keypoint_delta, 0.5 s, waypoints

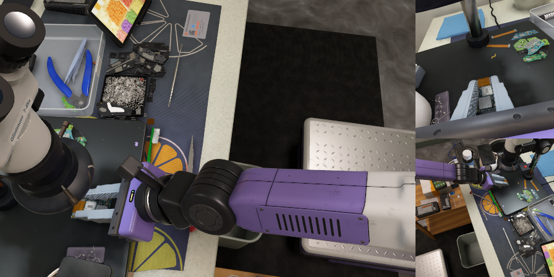R -194 588 167, -81 57 12, 14 0 99, 25. Camera 625, 1 89 45, 100 -2 0

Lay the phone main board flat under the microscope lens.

R500501501498501484503501514
